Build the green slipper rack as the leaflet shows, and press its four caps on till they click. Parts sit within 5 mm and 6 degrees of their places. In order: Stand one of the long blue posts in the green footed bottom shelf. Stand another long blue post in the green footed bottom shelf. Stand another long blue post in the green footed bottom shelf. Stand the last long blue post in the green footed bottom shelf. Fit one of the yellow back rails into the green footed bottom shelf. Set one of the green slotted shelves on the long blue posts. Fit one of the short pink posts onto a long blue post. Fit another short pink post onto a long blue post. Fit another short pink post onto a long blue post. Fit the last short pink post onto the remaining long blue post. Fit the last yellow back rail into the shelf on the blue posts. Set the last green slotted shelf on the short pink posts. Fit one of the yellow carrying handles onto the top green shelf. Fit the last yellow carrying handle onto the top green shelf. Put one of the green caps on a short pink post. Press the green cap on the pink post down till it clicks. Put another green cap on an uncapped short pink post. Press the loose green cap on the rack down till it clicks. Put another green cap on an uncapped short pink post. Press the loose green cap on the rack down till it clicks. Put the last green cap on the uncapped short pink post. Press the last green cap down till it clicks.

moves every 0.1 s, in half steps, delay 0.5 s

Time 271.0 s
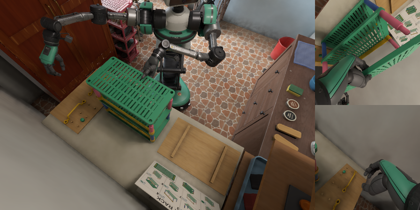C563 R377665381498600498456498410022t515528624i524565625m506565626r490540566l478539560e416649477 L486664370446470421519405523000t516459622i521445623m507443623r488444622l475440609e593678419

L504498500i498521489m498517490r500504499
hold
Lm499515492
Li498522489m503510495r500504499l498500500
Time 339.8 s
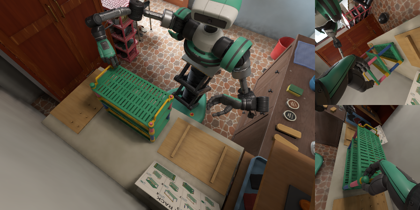C563 R444672402501600504546503411021t516528624i524565625m506564625r490543556l478542551e472648487 L574681330412522457537474411034t515478624i521429625m504429625r487428621l473426609e652724371

R500494500r500500503l500500503
R500484500r500500502l500500502
R502474500r500500502l500500502
R502470502
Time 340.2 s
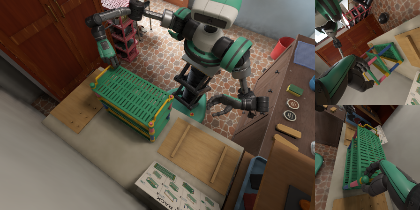C563 R444672402501600504546503411029t516525624i524569625m506569625r490542559l478541554e472648487 L574681330412522457537474411034t515478624i521429625m504429625r487428621l473426609e652724371

R502476502r500500501
R500486500
hold
hold
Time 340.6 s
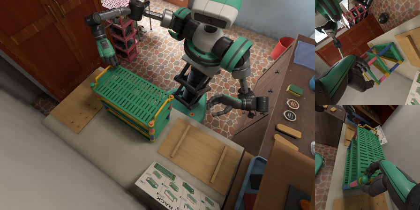C563 R444670402501600504546503411030t515524624i524569625m506569625r490541564l478539558e472647486 L574681330412522457537474411034t515478624i521429625m504429625r487428621l473426609e652724371

Rt500506500i500495500m500495500
hold
Rt500505500i500495500m500495500
Rt500505500i500495500m500495500
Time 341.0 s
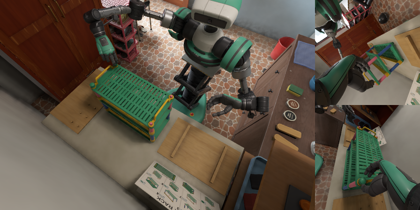C563 R445666402501600504546503411030t515524624i524569625m506569625r490541565l478539559e473646485 L574681330412522457537474411034t515478624i521429625m504429625r487428621l473426609e652724371

Rt500504500i500495500m500495500
Rt500505500i500495500m500495500
Rt500505500i500494500m500495500
Rt500505500i500494500m500495500
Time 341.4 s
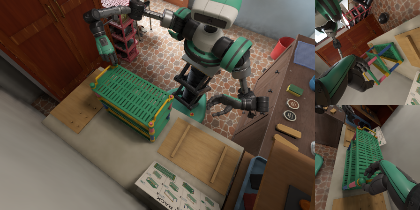C563 R444666402501600504546503411021t515529625i524565625m506565625r490541565l478539559e473646485 L574681330412522457537474411034t515478624i521429625m504429625r487428621l473426609e652724371

Rt500505500i500494500m500494500
Rt500505500i500495500m500494500
R500504500m500498500
R500510500t500506498i499496498m500497498
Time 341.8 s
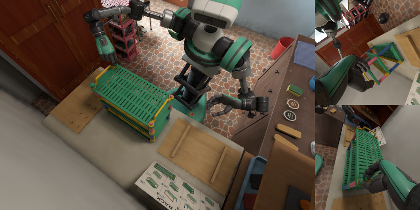C563 R444666402501600504546503411009t515535625i524559626m506559626r490541565l478539559e473646485 L574681330412522457537474411034t515478624i521429625m504429625r487428621l473426609e652724371

R500514500t501510497i498494498m500495498r500500497l501500498
R500514500t501512495i498494497m500494497
R500516500t501508497i499495498m500496498r500500497l501500497
R500522500m500497499r500500497
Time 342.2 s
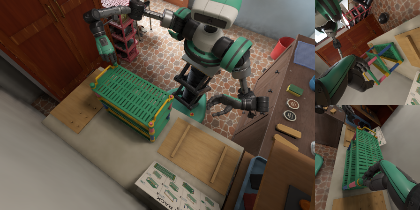C563 R444666402501600504546503411000t515540625i524552626m506552626r490541565l478539559e473646485 L574681330412522457537474411034t515478624i521429625m504429625r487428621l473426609e652724371

R498526500t501507498i499496499l500500498
R496530500m499498499r500501498l500500498e500502508
R494532500l500501498e498502504
hold
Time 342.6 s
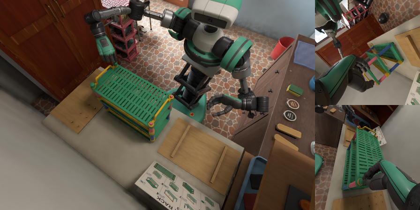C563 R445667402501600503546502411000t515542624i523550625m506550624r490541563l479539557e473647485 L574681330412522457537474411034t515478624i521429625m504429625r487428621l473426609e652724371

R494530500
hold
hold
R494518500
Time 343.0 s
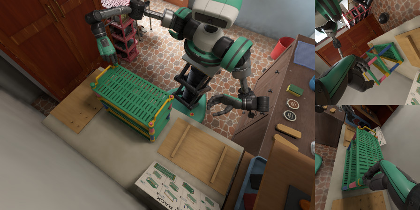C563 R445668402501600502545502411000t515542624i524550625m506550624r490541560l479540555e473647486 L575681330412522457537474411034t515478624i521429625m504429625r487428621l473426609e652724371

R494504502
R490482504
R482462514502502500500
R459466535500508500500t501503499i499499499m501500500r500500501l500500501
R434490556500514500500t500500499i500501499m501502500r500498503l500499504
R424522564498518500500t500492500i501509500m500509500r500498504
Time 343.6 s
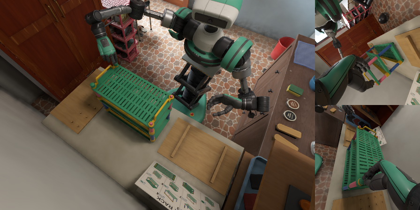C563 R445668402501600503546502411000t515542624i524550626m506550624r490541560l479540554e473646486 L574681330412522457537474411034t515478624i521429625m504429625r487428621l473426609e652724371

R430548558498518502500t500497500i500504500m500503500l500500503e493518540
R445574545500518502500t500493501i500507501m500507501r500500502l500500502
R457592535500518502500i500503500m500503500r500500502
R463604531500520500500t500491500i500508500m500508500
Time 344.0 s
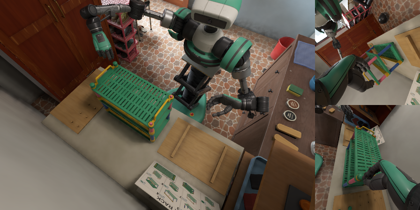C563 R439663406501600504542503410000t515542624i524551625m506551625r490541560l479540555e473644484 L574681329412522457537474411034t515478624i521429625m504429625r487428621l473426609e652724371

R465608531498520500500t500498500i500502500m500501500r500501501
R465608529498518502500t500494500i500506500m500505500e497540544
R465612529498518502500t500498500i500502500m500502500e501532538
R469618525498520502500t500492500i500507500m500508500
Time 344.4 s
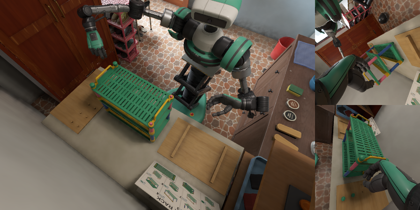C563 R426673417501600503531502405007t515536624i524558626m506558625r490540564l478540559e472648491 L574680330412522457537474411034t515478624i521429625m504429625r487428621l473426609e652723371

R475626519498522502500t500498500i500502500m500502500
R486630514498522502500t500494500i500506500m500506500
R492630508498520502500t500498500i500502500m500502500
R498616504498518500500t500495500i500505500m500505500
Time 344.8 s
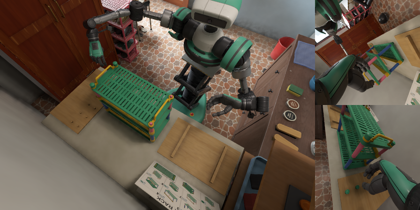C563 R419695423501600502518502402018t515530624i524564625m506563625r491540566l478539559e471657500 L574681330412522457537474411034t515478624i521429625m504429625r487428621l473426609e652723371

R500596500500514500500e500522500
R500566500500508502500e500512498
R500542498500504502500e500506496
R500520500
